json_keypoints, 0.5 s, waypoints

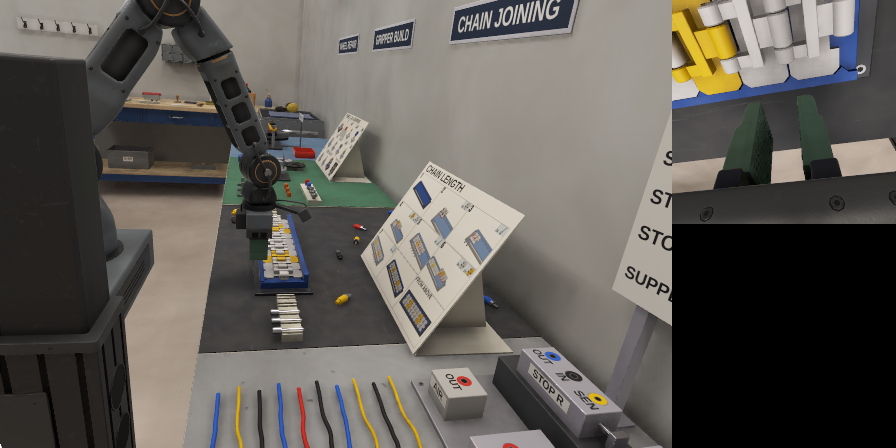R 183 -321 70, 1 -1 -100, -100 -2 -1, 22. Base. Camera -705 -313 456, 93 -18 -33, -17 -98 8
{"arm": {"points": [182.1, -320.5, 189.9, 204.3, -320.7, 70.1, 161.9, -321.6, 69.7]}, "base": [0.0, 0.0, 0.000]}

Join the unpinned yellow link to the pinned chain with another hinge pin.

{"arm": {"points": [10.6, -325.9, 172.6, 31.7, -325.7, 52.5, -10.8, -327.0, 52.6]}}
